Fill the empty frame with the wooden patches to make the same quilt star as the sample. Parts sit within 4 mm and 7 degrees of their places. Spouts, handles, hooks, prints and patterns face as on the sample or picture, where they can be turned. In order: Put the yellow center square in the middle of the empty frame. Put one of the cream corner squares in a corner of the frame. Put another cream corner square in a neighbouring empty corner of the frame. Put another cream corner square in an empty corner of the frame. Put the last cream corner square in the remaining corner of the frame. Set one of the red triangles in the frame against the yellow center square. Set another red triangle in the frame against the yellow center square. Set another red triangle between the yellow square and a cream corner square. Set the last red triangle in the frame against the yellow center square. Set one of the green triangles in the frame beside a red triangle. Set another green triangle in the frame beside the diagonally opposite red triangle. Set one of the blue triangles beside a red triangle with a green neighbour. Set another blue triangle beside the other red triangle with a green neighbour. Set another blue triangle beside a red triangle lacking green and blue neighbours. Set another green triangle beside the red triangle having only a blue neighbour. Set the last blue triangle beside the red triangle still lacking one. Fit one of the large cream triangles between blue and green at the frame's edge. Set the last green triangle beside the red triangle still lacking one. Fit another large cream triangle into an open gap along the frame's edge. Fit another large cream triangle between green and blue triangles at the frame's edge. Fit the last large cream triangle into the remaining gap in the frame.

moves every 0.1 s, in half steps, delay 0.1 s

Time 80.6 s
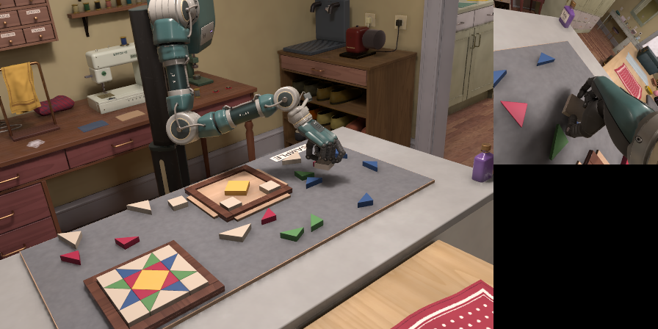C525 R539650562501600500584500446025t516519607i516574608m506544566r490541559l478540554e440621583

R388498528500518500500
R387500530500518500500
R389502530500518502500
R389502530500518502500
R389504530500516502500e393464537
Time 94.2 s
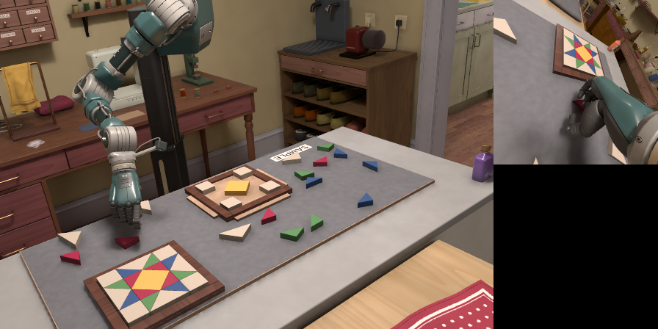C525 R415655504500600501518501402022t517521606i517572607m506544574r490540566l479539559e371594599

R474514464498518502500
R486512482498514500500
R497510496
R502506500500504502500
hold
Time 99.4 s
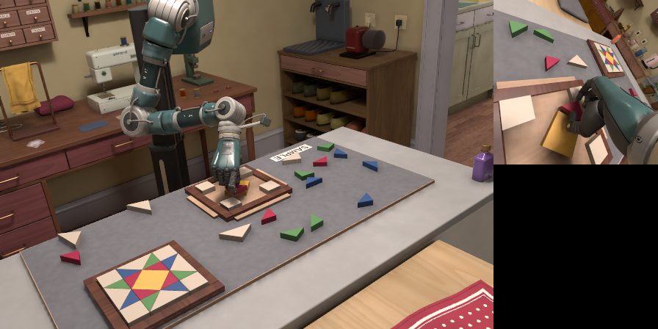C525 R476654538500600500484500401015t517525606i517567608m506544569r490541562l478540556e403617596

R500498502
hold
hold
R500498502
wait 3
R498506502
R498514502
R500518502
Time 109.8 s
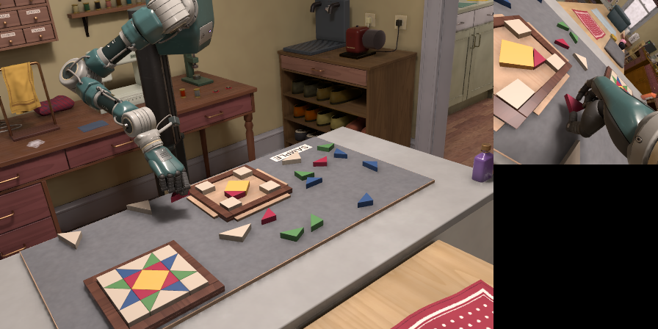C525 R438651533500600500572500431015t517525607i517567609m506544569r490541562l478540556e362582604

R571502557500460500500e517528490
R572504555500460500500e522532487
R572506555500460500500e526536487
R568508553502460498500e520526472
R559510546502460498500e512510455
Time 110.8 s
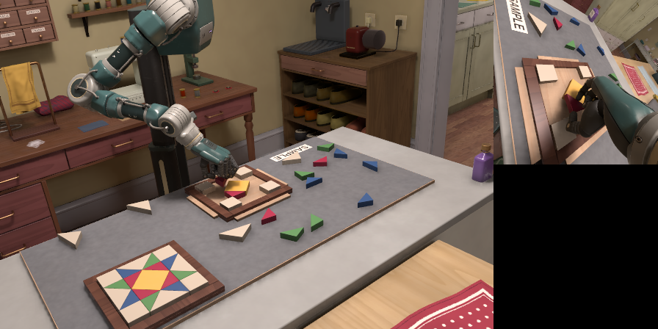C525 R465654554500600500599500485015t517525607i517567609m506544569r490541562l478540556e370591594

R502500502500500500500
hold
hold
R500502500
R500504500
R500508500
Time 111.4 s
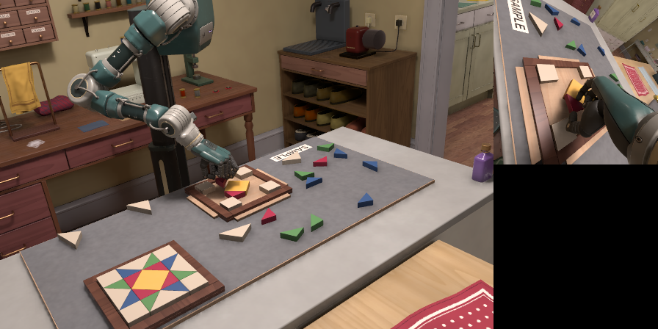C525 R464655554500600500599500485015t517525607i517567609m506544569r490541562l478540556e370591594

R502512502
R502514502
R502514502
R504510499
R504506497500502500500
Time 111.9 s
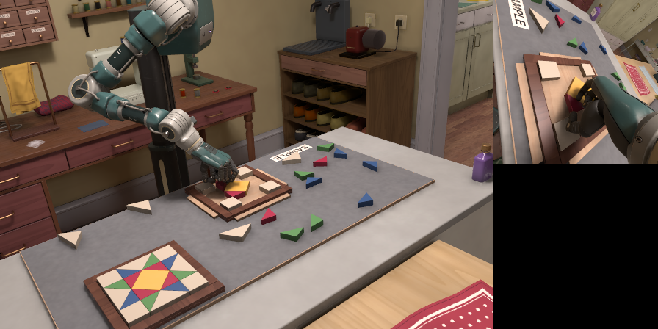C525 R464658554500600500599500485015t517525607i517567609m506544569r490541562l478540556e370591594

R505504495
hold
R502500498
R502500500
hold
hold
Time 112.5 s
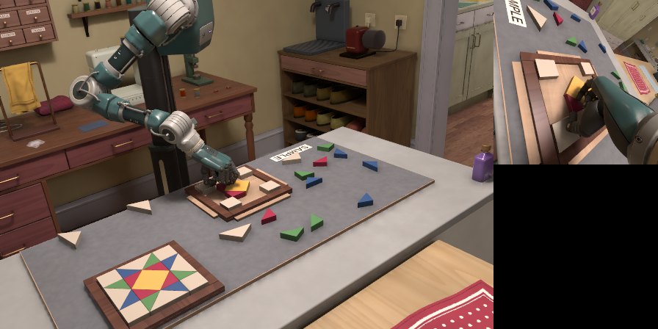C525 R465659553500600500599500484015t517525607i517567609m506544569r490541562l478540556e371592593

Rt499501499i500497498
Rt500501500i500499500
Rt500499500i500501500
Rt500498500
Rt500497500i500503500
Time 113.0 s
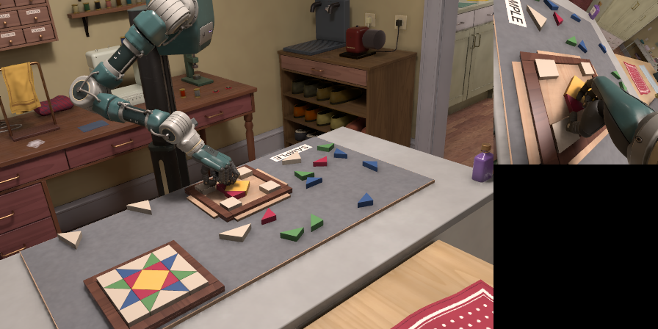C525 R465659553500600500599500484016t517525607i517567608m506544569r490541562l478540556e371592593

Rt500499500m500500502r500500502l500500501
R502498502m500500503l500500502
R502492502i500501499m500500504
R506484503t499498499i499502499r500500502
R525482509500504500500i499503499l500500501
R548482520500510500500m500500501
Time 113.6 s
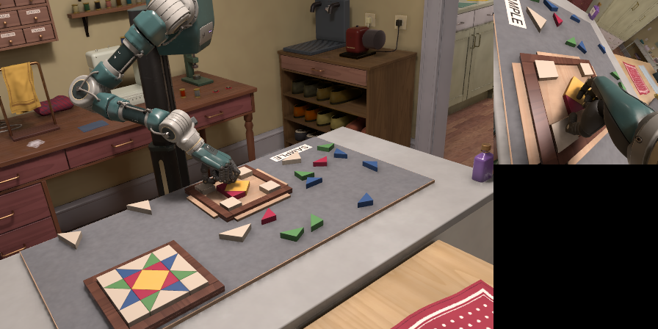C525 R465657553500600500599500484019t517523607i517570608m506544573r490541564l478540558e370592593

R571486529500518500500t500499500r500499501
R584488535500522502500l501499501
R594492538500524502500r500499501e576570520
R600492541500524500500e576558502
R602496541500524500500e577550484
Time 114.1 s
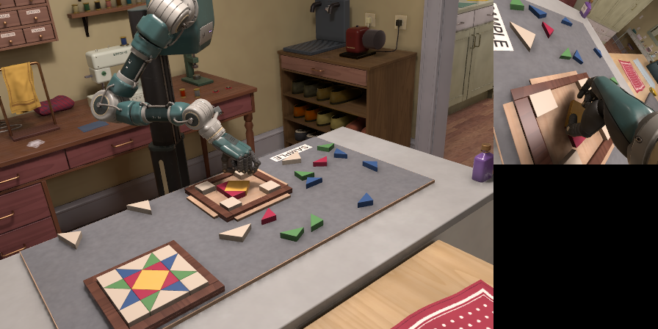C525 R482654560500600500595500469023t516521606i517573607m506544574r490540566l479539559e384606600

R602498541500524500500e583548484
R602500541500524500500e587544481
R602500541500524500500e591538479
R600502541500524500500e597534480
R600502541500524500500e600528476
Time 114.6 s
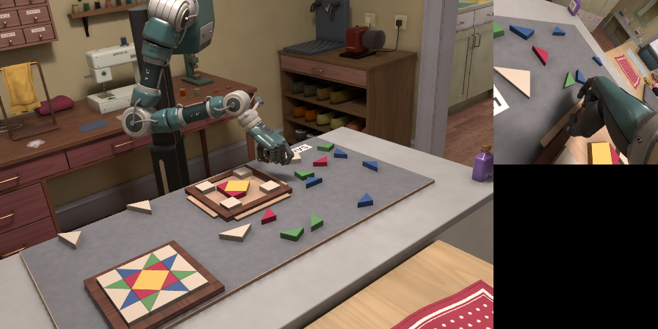C525 R508653571500600500586500450023t516521606i517573607m506544574r490540566l479539559e406618596

R599504543500524500500e605522483
R600506541500524500500e607514481
R592508540500524498500e601506483
R582510535500522500500e593500482
R565512528500522500500e580496490
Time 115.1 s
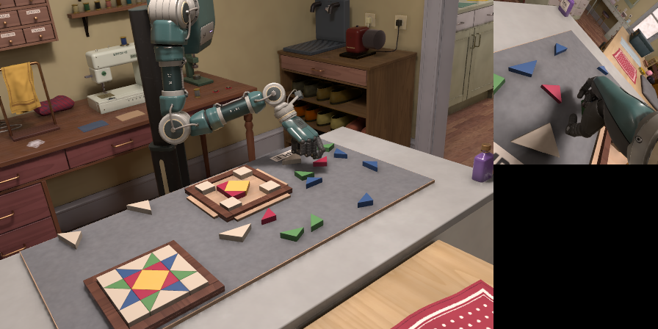C525 R533655581500600500574500432023t516521606i517573607m506544574r490540566l479539559e433623592

R550512522500522500500e565494496
R528514516500518498500e541496495
R513512510500512498500e521496493
R501508504
R500502502500502500500
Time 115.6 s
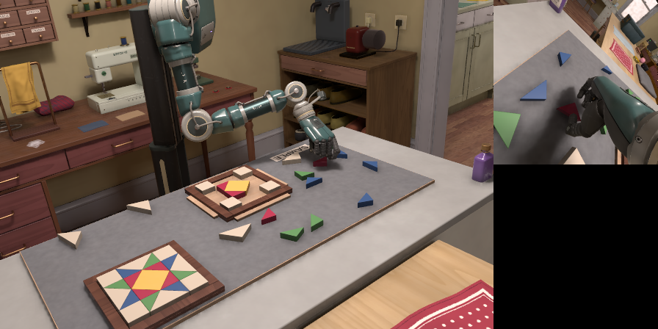C525 R545658586500600500561500421023t516521606i517573607m506544574r490540566l479539559e448622591

hold
hold
hold
hold
R496498503
hold
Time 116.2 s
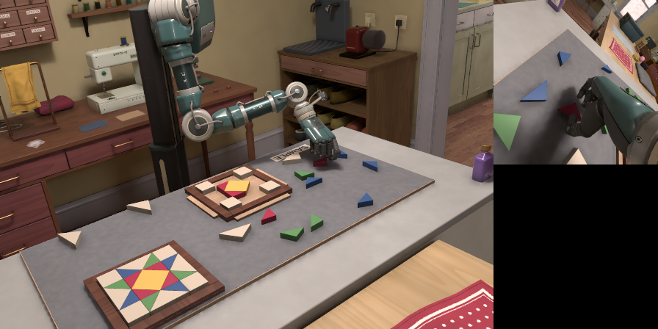C525 R545659586500600500560500420023t516521606i517573607m506544574r490540566l479539559e448622591

R496498501
hold
R498500502
hold
R498502504
R499508504500498500500e500498486
R499514504e500496482
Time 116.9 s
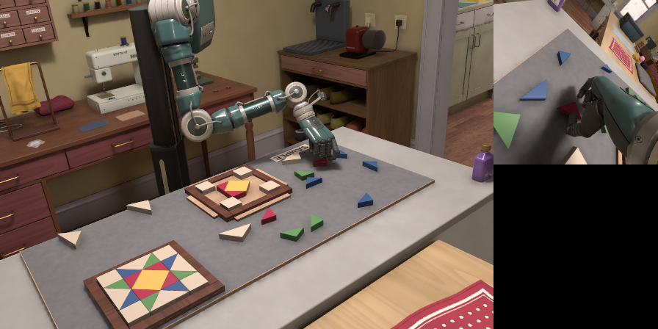C525 R544659586500600500560500420023t516521606i517573607m506544574r490540566l479539559e447622591

R500514500
R498508502
R498502504
hold
Rt500503500i500497500
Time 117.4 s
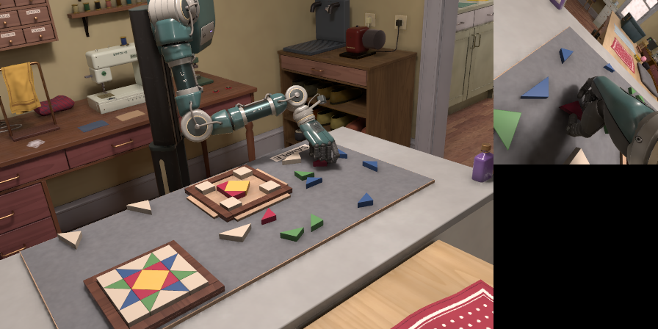C525 R544662586500600500561500421023t516521606i517573607m506544574r490540566l479539559e447622589

Rt501505500i501495500
hold
Ri501495500
Rt500502500i500495500
Rt500499500i499500500
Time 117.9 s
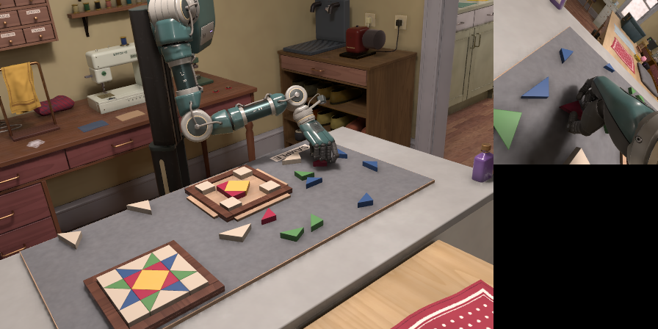C525 R544662586500600500561501421016t517525606i518568608m506544574r490540566l479539559e447622589

Ri500499499m500500499r500500499l500500499
Rm500500497r500500498l500500498
Rt500501500i501497500r500500497
Rm500500497l500501498
Ri500498500m500500498r500501498
Rt500502499i500497499l500500499
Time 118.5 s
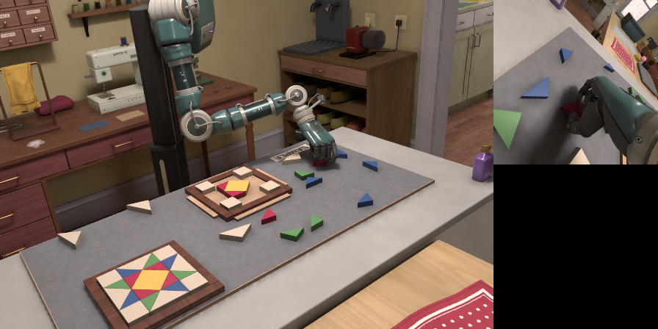C525 R544662586500600500561501421016t517525607i518566608m506544571r490540563l479539557e447622589

Rm500500499
hold
R500492502
R496484499
R487470494498494500500
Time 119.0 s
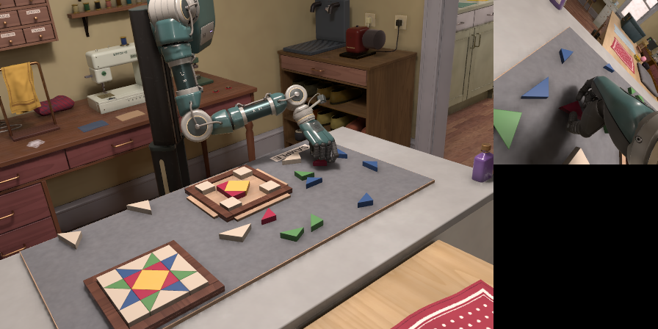C525 R545661586500600500561501421015t517525607i517567608m506544569r490541562l478540556e447622589

R470462484498488500500
R449462469500482500500
R433468457500478500500
R423476452500476500500
R423484452500474500500e409462426
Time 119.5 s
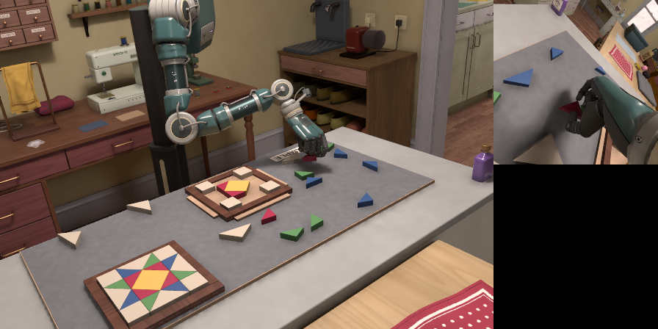C525 R533653579500600500571500430015t517525607i517567608m506544569r490541562l478539556e437620580

R423490452500474500500
R424492450500474500500
R422494450500476500500
R422496450500476500500
R421498452500476500500
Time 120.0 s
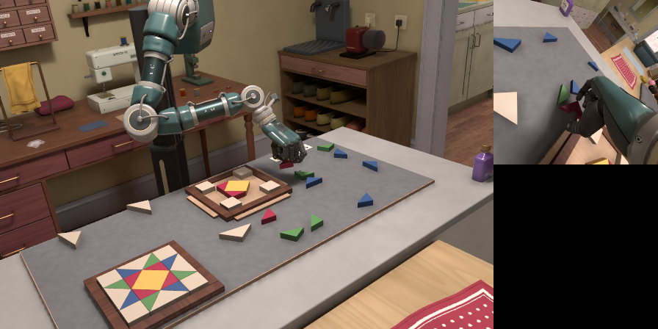C525 R516651566500600500584500446015t517525607i517567608m506544569r490541562l478539556e413607562

R421500452500474500500
R421504452500474500500
R425506452500476500500
R437510460500476500500
R450512467500476500500
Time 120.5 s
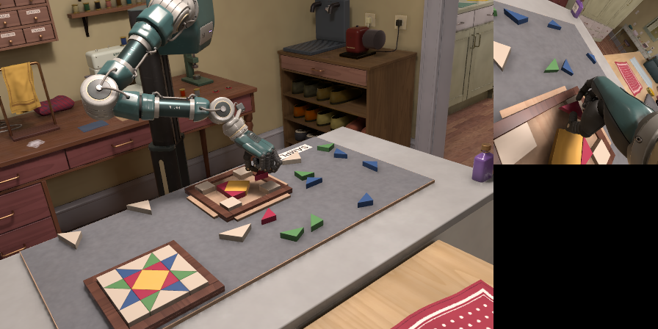C525 R494651552500600500595500468015t517525607i517567608m506544569r490541562l478539556e393582548

R468516480500482500500
R485514490500488500500
R496510499
hold
hold
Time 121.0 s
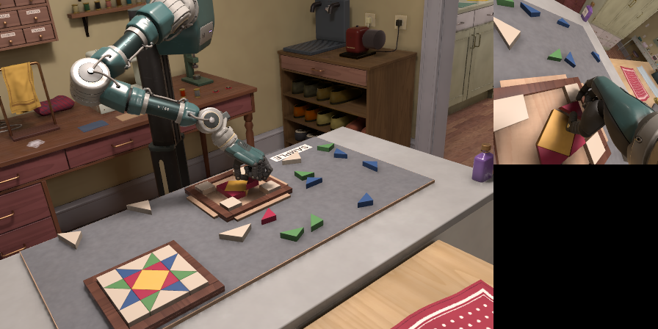C525 R489654548500600500598500480015t517525607i517567608m506544569r490541562l478539556e391570543

hold
R500506500500498500500
R500512500
R500516502
R499516504
R499510506
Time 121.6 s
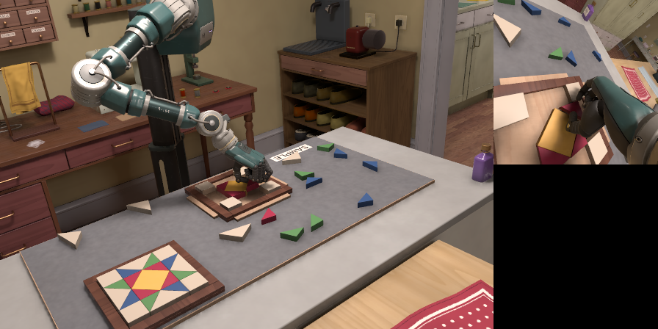C525 R489657548500600501598500481015t517525607i517567608m506544569r490541562l478539556e391571543

R499506508
R499504510
R497502510
hold
hold
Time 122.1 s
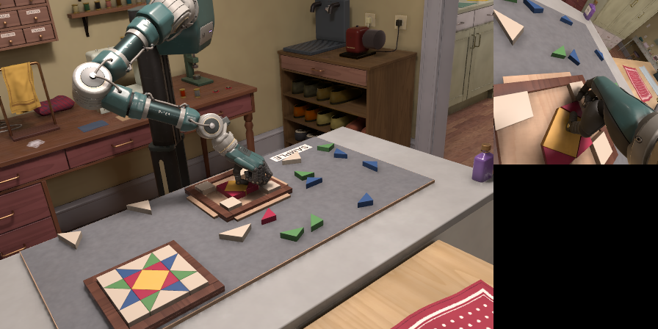C525 R488658549500600500598500481015t517525607i517567608m506544569r490541562l478539556e391573545

hold
hold
hold
R502500502
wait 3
Rt499500500i500498499
Rt499500500i500499500
Rt500499500i500501500
Rt500498500i500502500
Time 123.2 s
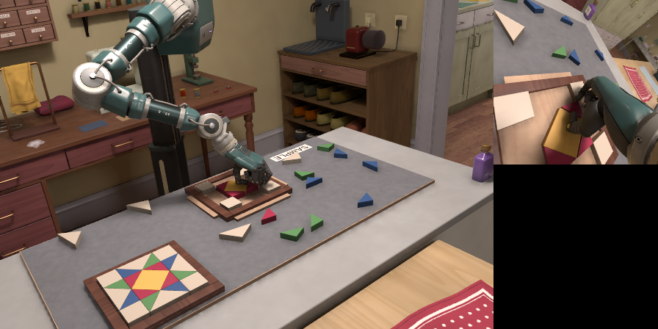C525 R488659549500600500598500481015t517525607i517567608m506544569r490541562l478539556e391573545

Rt500497500i500503500
Rt500499500i500503500m500500502r500500502l500500501
R500496502m500500503l500500502
R500488502m500500504
R503482492t499498499i499503499r500500502l500500502
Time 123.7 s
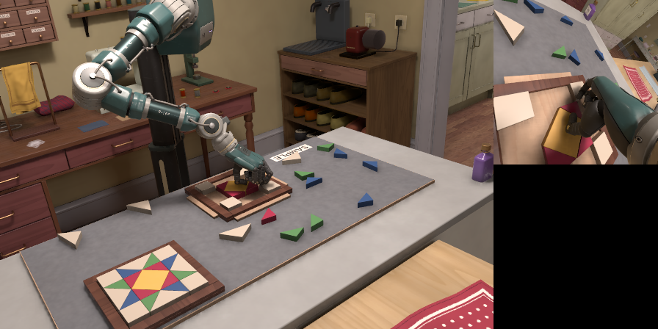C525 R488658549500600500598500481019t517523607i517570608m506544571r491541564l478539557e391573545

R509478473
R515480447500504500500t500498500e525458463
R519484428500508502500m500500501l501500501e533456460
R523492414500510500500e541458459
R528496407498508500500
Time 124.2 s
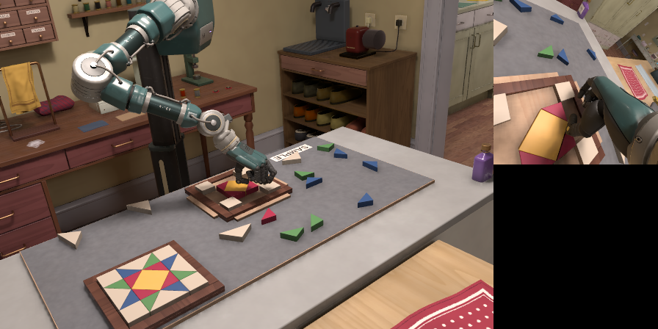C525 R491654539500600501598500478023t517521606i517573607m506544574r491541565l478539559e395566539

R526504407498508500500
R525508412500508500500
R519512426500510500500
R515514443498510500500
R507518465498508500500
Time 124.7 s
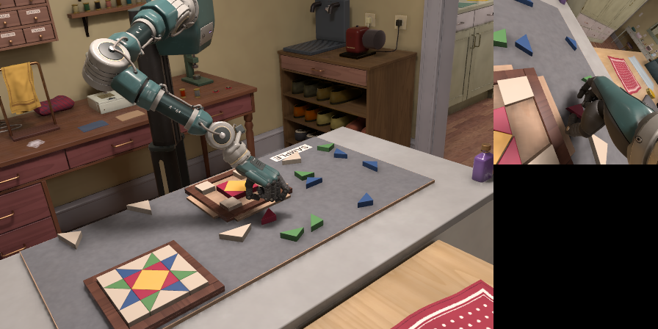C525 R497655518500600501596500472023t517521607i517573607m506544574r491541566l479539560e409557530

R502518484500506500500
R498512498
hold
R497500506498500500500
hold
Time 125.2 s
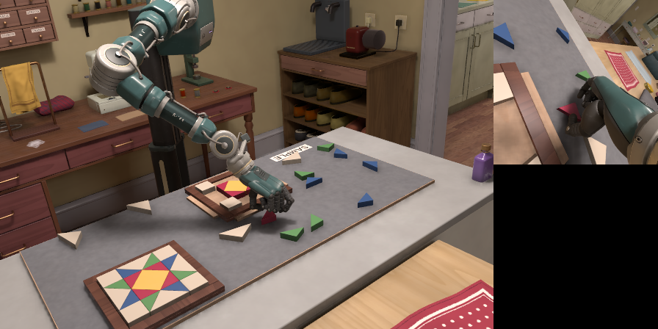C525 R499659511500600501594500466023t517521607i517573607m506544574r491541566l479539560e411561530

hold
hold
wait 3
R497496506
hold
hold
